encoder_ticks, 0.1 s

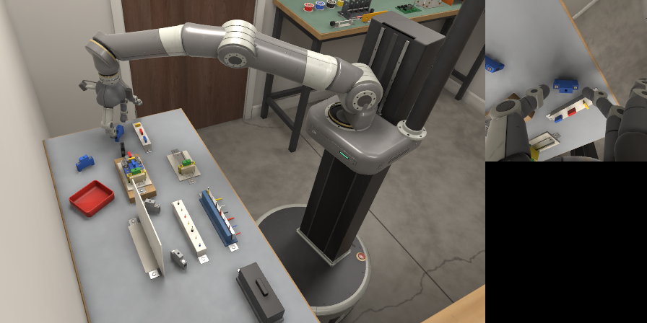R joints 31 66 -27 46 1 86 62, 620 -494 957, 0 0 -100, -74 -67 0, 61, tips 0 -43 176, 30 122 159, 0 41 178, -30 123 159. Torso joints 809. Camera 983 539 1831, -49 -53 -70, -79 61 9
2404,2800,1744,2570,2054,3029,2752,61,0,-43,176,30,122,159,0,41,178,-30,123,159,809

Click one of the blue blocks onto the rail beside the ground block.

2404,2814,1749,2580,2068,2998,2762,46,0,-38,176,30,124,157,0,33,177,-30,124,158,809
